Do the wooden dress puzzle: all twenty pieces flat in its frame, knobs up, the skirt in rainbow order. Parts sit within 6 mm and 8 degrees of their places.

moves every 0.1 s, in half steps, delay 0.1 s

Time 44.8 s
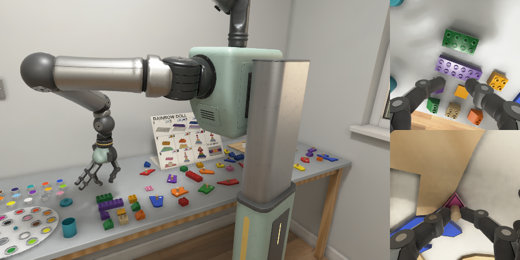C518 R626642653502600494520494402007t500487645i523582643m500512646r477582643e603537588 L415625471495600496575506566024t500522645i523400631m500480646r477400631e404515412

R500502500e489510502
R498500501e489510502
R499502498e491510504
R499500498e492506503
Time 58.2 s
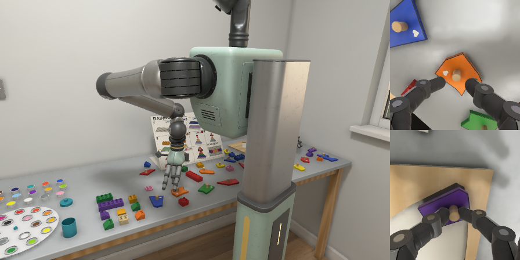C518 R657640637505600496571494430007t500485645i523583643m500510647r477591639e625529578 L484637496498600494523506597024t500522645i523400631m500480646r477400631e423532479

R497498499500496500500 L502498496
R497500502 L506498494
R496502500 L508500495
R499502498 L508500497
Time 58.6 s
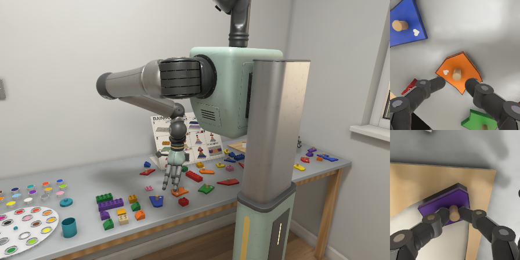C518 R656640637505600495572494431007t500485645i523582643m500511647r477591639e625529578 L484637496498600494523506597024t500522645i523400631m500480646r477400631e423532479

R501502497 L505504497
R501502497 L501512497
R500502496500498500500 L499518498
R500504496 L499522498
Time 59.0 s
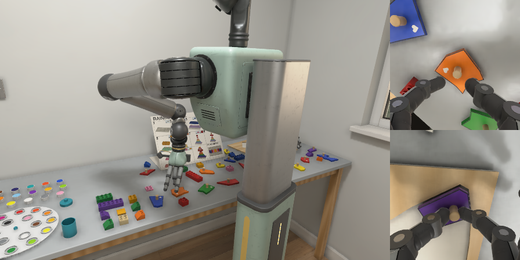C518 R656641638505600495572493431007t500485645i523582643m500511647r477591639e624530579 L485638496498600494523507597024t500522645i523400631m500480646r477400631e424533480

R501504497 L501522497
R503502498 L501524497
R503500498502502499500 L501520497
R501500497 L500514496
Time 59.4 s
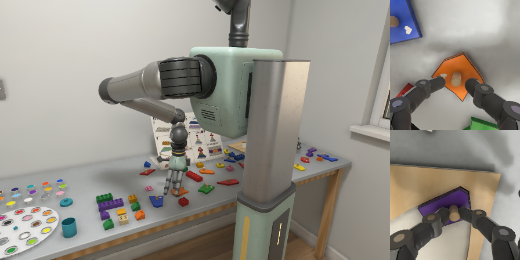C518 R657643638505600495573493432007t500485645i523582642m500511647r477591639e623532579 L485643496498600494523507597024t500522645i523400631m500480646r477400631e425537480

hold
L499500498
hold
hold
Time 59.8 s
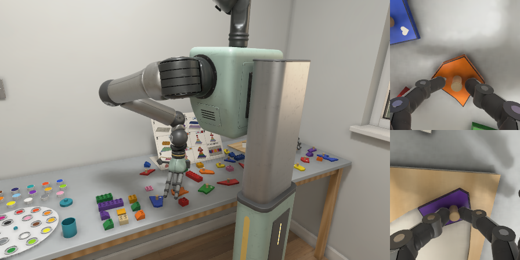C518 R657643638505600496572493431007t500485645i523582642m500511647r477591639e623532579 L485645496498600494523506597024t500522645i523400631m500480646r477400631e425538479

Rt500504499m500494498 Lt500498500m500501500
Rt500501499m500498499 Lt500495500m500505500
Rt500499500m500501500 L501500497
Lt500495500m500505500
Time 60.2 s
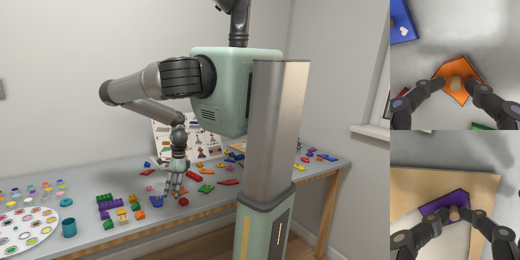C518 R657643638505600496572493431008t500485645i523582642m500511647r477591639e623532579 L485645496498600494523506597021t500520645i523400631m500482647r477400631e425538479

Rt500499500 Lt500495500m500505500
Rt500499500m500501500 Lt500495500m500505500
Rt500497500i500501499m500503500r500501499 Lt500495500m500505500
Rt500493500i500508496m500508500r500504497 Lt500499499m500502499
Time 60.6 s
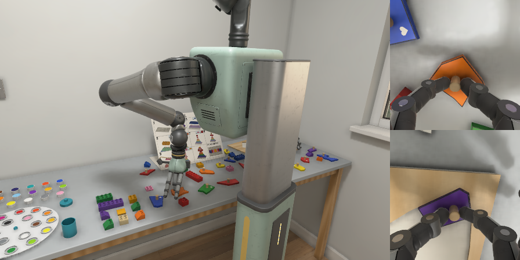C518 R657643638505600496572493431011t500484645i523582642m500513647r477591639e623532579 L485646496498600494523506597010t500515645i523400631m500487647r477400631e425538479

Rt500494500i500511494r500508494 Lt500496498i500499499m500507497r500499499
Rt500497500i500514491r500509493 Lt500495498i500503502m500509496r500503502
Ri500512491r500507494 Lt500494498i500505504r500505504
Ri500509493r500505496 Li500505504r500505504
